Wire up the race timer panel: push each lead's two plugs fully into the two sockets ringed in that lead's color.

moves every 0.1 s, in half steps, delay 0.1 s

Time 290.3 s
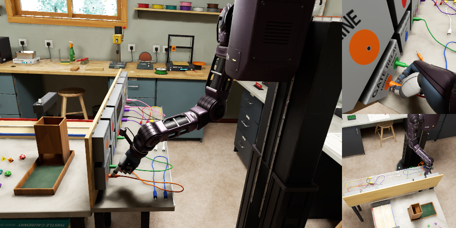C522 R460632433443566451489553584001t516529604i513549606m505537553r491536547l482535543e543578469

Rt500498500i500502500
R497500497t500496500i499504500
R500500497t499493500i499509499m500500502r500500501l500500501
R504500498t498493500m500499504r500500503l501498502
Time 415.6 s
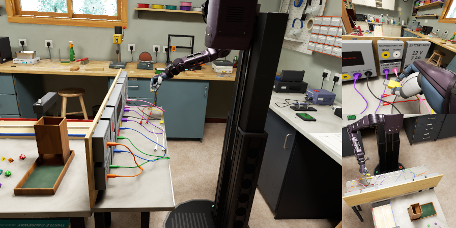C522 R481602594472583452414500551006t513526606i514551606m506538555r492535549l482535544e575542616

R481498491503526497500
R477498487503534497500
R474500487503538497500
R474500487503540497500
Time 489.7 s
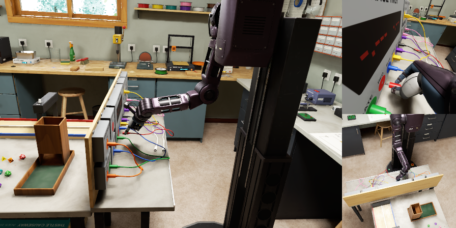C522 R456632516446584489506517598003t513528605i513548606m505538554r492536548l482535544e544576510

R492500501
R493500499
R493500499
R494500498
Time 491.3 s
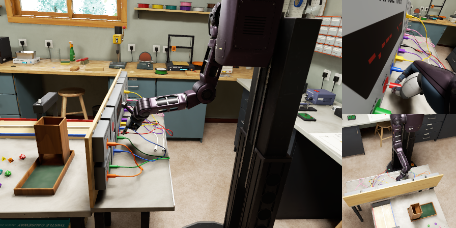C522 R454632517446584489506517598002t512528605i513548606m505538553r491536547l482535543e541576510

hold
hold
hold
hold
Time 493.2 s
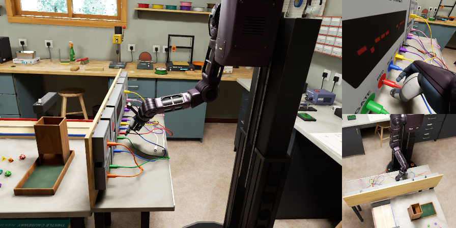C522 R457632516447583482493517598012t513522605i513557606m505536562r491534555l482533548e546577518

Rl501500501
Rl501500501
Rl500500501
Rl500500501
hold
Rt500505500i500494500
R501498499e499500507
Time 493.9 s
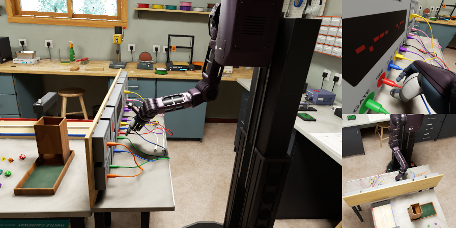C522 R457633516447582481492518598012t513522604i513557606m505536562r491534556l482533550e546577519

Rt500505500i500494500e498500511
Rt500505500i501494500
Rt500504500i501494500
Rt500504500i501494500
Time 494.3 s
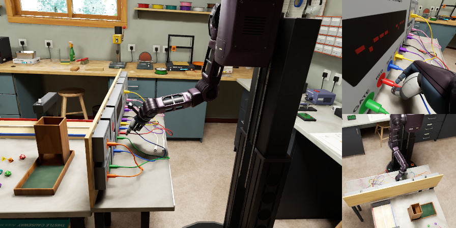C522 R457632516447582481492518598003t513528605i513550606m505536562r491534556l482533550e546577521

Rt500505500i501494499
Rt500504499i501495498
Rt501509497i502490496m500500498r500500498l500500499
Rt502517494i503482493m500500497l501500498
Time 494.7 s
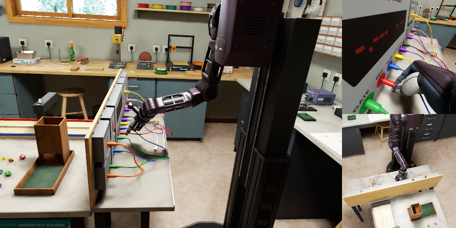C522 R458632516447582481492518598000t513530605i514546606m505536562r491534556l482533550e546577521

Rt501517494r500500497
Ri503482493m500500497l501501498e496498507
R496498496m500500497r500500498l501500498
R491498495r500500498l500500498
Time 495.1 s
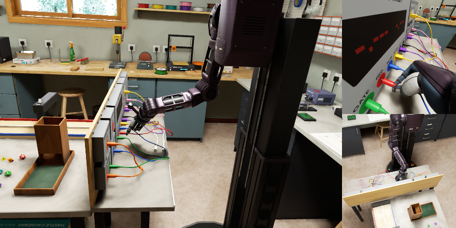C522 R458632516447582481492518598000t513531605i514545606m505536559r491534553l482533548e546577521

R487498494t502517494m500500497r500500498l500500498
R481498491
R475498492m500500498r500500498l500501498
R474496490i503481492m500500498r500500498
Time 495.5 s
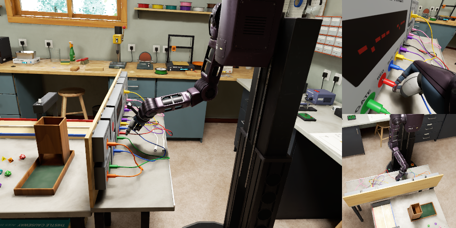C522 R457632516447583481493517598000t511532605i513546606m505537556r492534551l482533545e544576521

R471496490500498503500
R470500489m500501498r500501498l500501499
R471498488
hold
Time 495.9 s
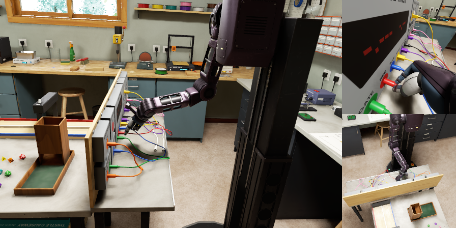C522 R456632516447583482493517598000t511532605i514546606m505537554r492534549l482534544e542576520

hold
hold
R475498492
R484498494
R490498496
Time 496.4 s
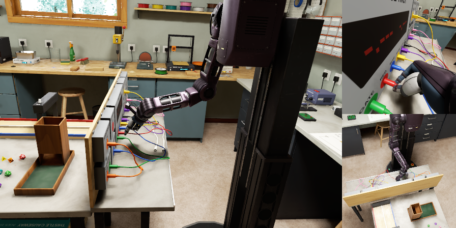C522 R455632516448583482493517598000t511533604i514547607m505538553r492534548l482535543e541576520

R494498498
R494498498
hold
hold
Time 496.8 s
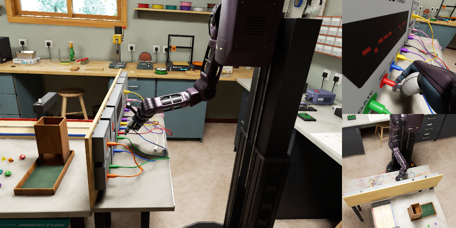C522 R456632516447583481492517598000t512532605i515546606m505538553r492534548l482535543e543576520

hold
R497498497t501514495i501482493m500500501r500501500e498498509
R500498497t501506497i500492496m500499504r500500503l500500501
R501496499t500496499i499502498m500501506r500501504l501498505
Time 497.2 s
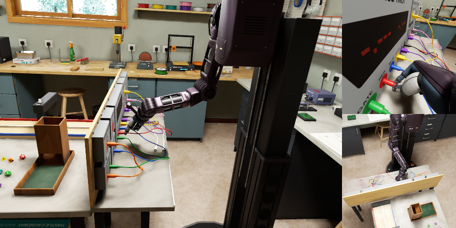C522 R456632516447582481492517598000t513532605i516546607m505537553r492535548l482535543e543576521

R504490498t500493500i498507499m500499508r500499506l501498506
R513472503t500493500i498508499r500499504
R528458511501502501500t500495500r500500502l500500503
R558456522506504502500t500499500i499502500r500500502
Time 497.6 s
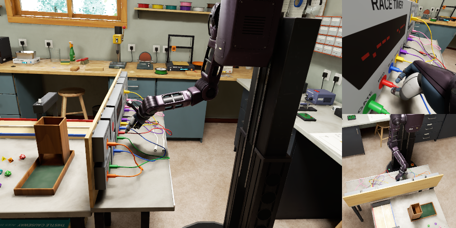C522 R457628517446582481492517598007t513525604i514553605m505536562r492534554l482533549e545576522

R587464529509506505500
R603472541512510508500e598492534
R598478552512512508500e594486535
R579490573510516504500e580484518
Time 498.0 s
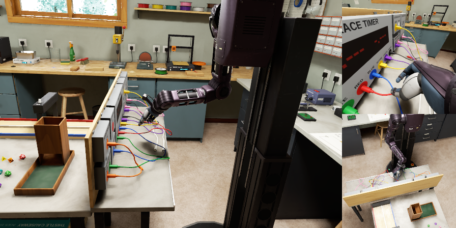C522 R474621524443581489497511599007t513525604i513554605m505536562r492534556l482533550e561576527

R557502593510518501500e560484513
R543510605508520499500e539486519
R536514610507522498500e528490511
R534516613505522497500e519492512
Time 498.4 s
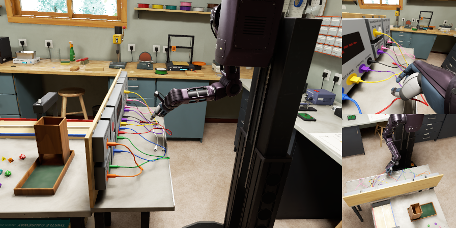C522 R486622543441581501509506599007t513525604i513554605m505536562r492534556l482533550e574573532

R532516609507522498500e510492519
R529522603507522498500e500492527
R524530593505522497500e490496523
R514544571504520496500e477504511
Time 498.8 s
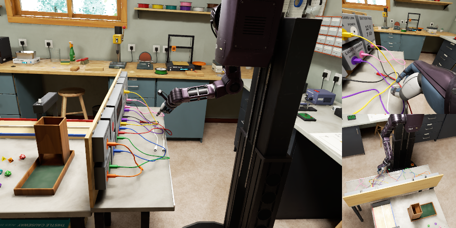C522 R492626565443582512523502597007t513525604i513554605m505536562r492534556l482533550e576571536

R506552548503516497500e467510501
R500546527501512499500e469508496
R498532514500508497500
R498516506
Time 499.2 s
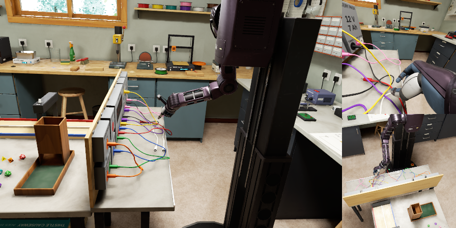C522 R494634575446582518533500595007t513525604i513554605m505536562r492534556l482533550e571572537

R499508501
R499502499500502500500
R500500497
hold
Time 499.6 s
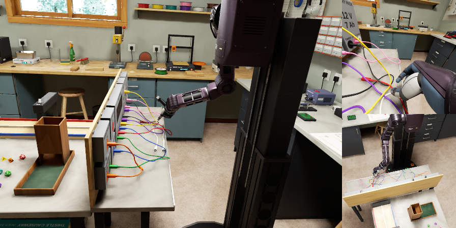C522 R493637576447583519535500594007t513525604i513554605m505536562r492534556l482533550e569572536

hold
R499502501500504500500t500503500i500498500
R497508503501512499500t501508498i501493498m500500499r500500499l500500499
R493516507504522498500t500503499i500498499m500501500r500499500
R491522510505530497500t501507498i501494498m500500499r500500499
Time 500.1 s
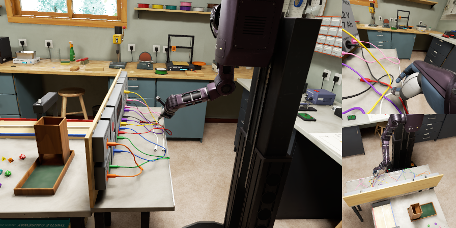C522 R493637576448583521538500592003t513528604i513551605m505536562r492534555l482533550e567573535

R490524515505534497500t500499500i500501500m500500501r500500501
R491526513505534497500t500505499i500496499m500500499r500500499l500500499
R494528510503526497500t500508497i501492497m500500497r500500497l500500498
R495528506501516499500t500510497i501491497m500500497r500500497l501500498
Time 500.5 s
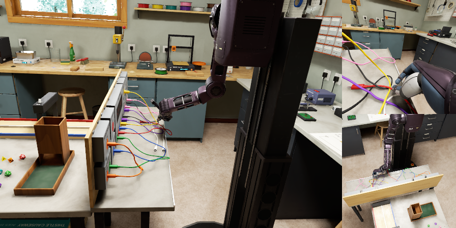C522 R492642580456583535557496582000t513532603i514548604m505536562r492534555l482533549e555575531

R499526501501508499500t499492502i499506502m500500502r500500501l500500501
R500522500i499507503r500500502
Rm500500502
Rt499493502m500500501r500500501l500500501
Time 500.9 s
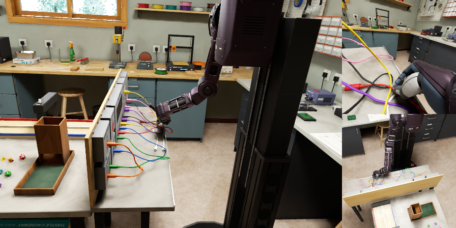C522 R491648581460583539563494577000t513532603i513549604m505536561r492534554l482533549e547575530

R500502497t499493502
Rt499493502
Rt498493502
Rt498493502
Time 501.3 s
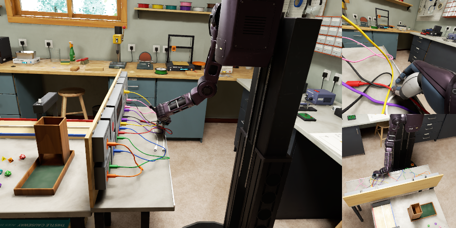C522 R492648581460583539563494577002t514529604i513551605m506536562r492534555l482533550e547575530

R497500497t497492501
R497496497t497492501
R497490497t497492501
R496486496
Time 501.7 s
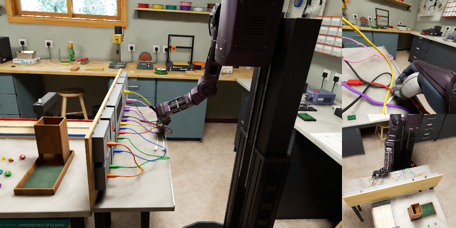C522 R492648581460583539563494577005t513527605i513551605m506536562r492534555l482533550e547575530

R496488496
R494492498t500502500
R494498498t501505499
R494504498
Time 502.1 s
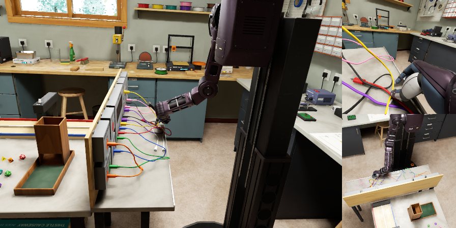C522 R491646580460583539563495577010t511521605i513551605m506536562r492534555l482533550e548575530

R497510497
R499512499t501502500
R500512500
R500508500
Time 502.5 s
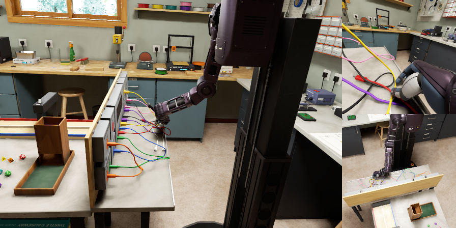C522 R490647580460583539563495577006t513526605i513551605m506536562r492534555l482533550e546575529

hold
hold
Rt498501500
Rt498496500i500505500
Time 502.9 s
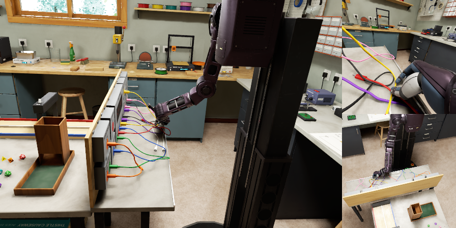C522 R490648580459583539563495577005t514527605i513551605m506536562r492534555l482533550e546575529

R501496501t497494500i499506500
R503486503t497493500
R504472501t497494500
R510462495500498500500t499496500
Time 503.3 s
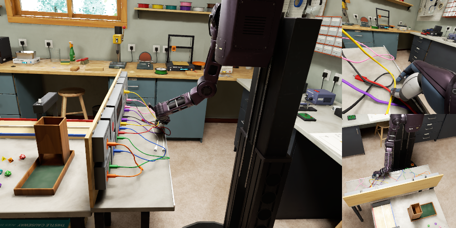C522 R490647581459583539563495577011t513523605i513556605m506536562r492534555l482533550e547575530

R521462479500494500500t501500500e554502500
R532470461500490500500e565502493
R540478449500488500500e570500487
R542480446501488501500
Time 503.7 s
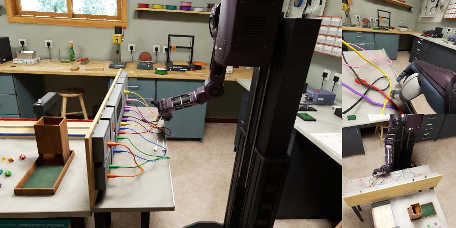C522 R494640577458583537560495580014t512520605i512557605m506536562r492534555l482533550e557576529

R539482447501488501500t500501500
R537484450500488500500
R529488461500490500500
R520492475500492500500
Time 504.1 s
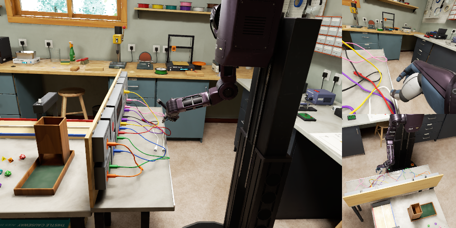C522 R501637568455583534554495584013t512521605i512557605m506536562r492534555l482533550e570575525

R509496484
R502498491
hold
hold
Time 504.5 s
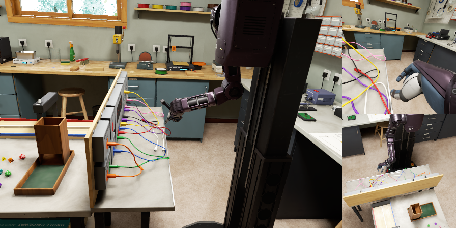C522 R505635563454583532550495586013t512522605i512557605m506536562r492534555l482533550e574574524

hold
R502504486503500500500t500501500i500499500
R507508471t501505499i501494499m500500499
R513512450t500501500i500498500m499500500
R516516437503500497500e505502446
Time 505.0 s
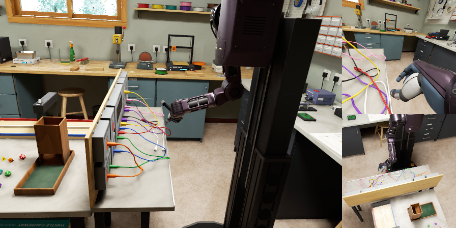C522 R505636561454583532550494586011t513523604i513556605m506536562r492534555l482533550e575574522

R517518427m500500501e503500439
R516518428504500498500e501498439
R514514443504500498500e500498455
R509510460
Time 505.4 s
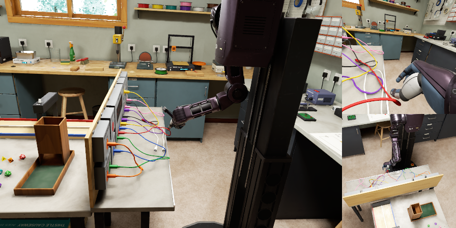C522 R509639548455583534550492586010t513523605i513555605m505536563r492534555l482533550e576574511

R504506477
Re500500506
hold
hold
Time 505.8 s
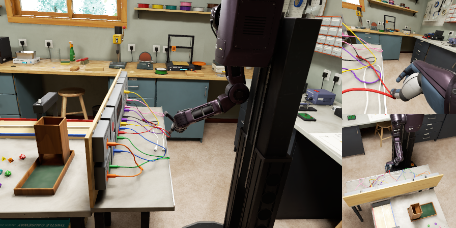C522 R510641542455582535550491586010t513523605i513555605m505536563r492534555l482533550e576574508

R500500497
R500500497
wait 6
R493492502t500498500i500503500
R485484508e497502521
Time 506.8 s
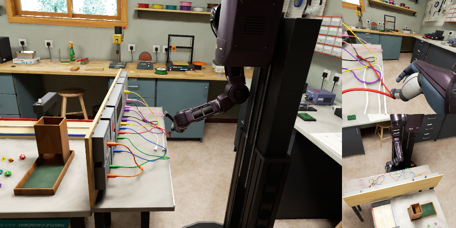C522 R510641542455582535550491586010t513523605i513555605m505536563r492534555l482533550e576574508

R474472514500498500500t500498500e494504534
R466464518501496499500e491504532
R461462505500494500500
R461468487500490500500
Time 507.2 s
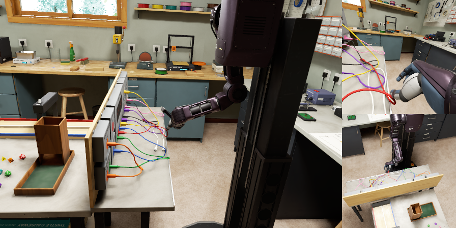C522 R506636545455583534549491587014t512521605i513558605m505536563r492534555l482533550e574575513

R464474471500488500500
R468480466500488500500
R476486470500490500500
R482492478501492501500
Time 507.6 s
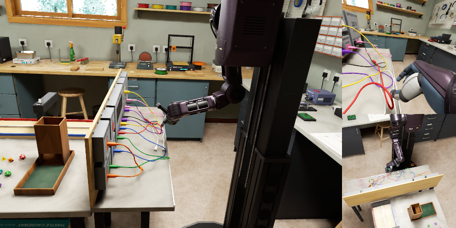C522 R499630541453583531543491590014t512521605i513558605m505536563r492534555l482533550e572575512

R489494488
R495498493500498500500
hold
R500500497
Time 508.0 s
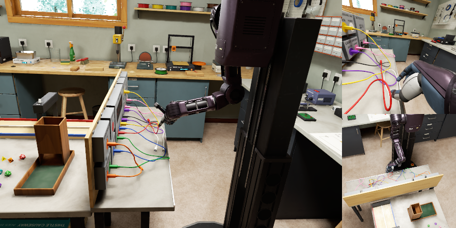C522 R496629538452582529540491591014t512521605i513558605m505536563r492534555l482533550e571575512

hold
hold
R503490503499498501500t500498500i500502500
R506480505496496504500e519494517
R509468511493496507500e529492531
